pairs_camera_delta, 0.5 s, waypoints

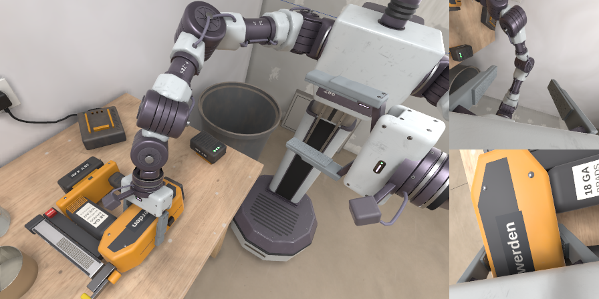R -196 196 571, -21 88 43, -87 -37 32, 86. L 117 -49 339, -67 -52 53, 4 -74 -67, 104. Camera 1526, 13 -65 -75

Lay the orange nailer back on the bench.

R: position x=-8 y=+23 z=+25 rotation rx=+0.3 ry=-3.2 rz=+4.3 grip=-10 | L: position x=+4 y=-3 z=+1 rotation rx=-0.1 ry=-0.1 rz=+0.1
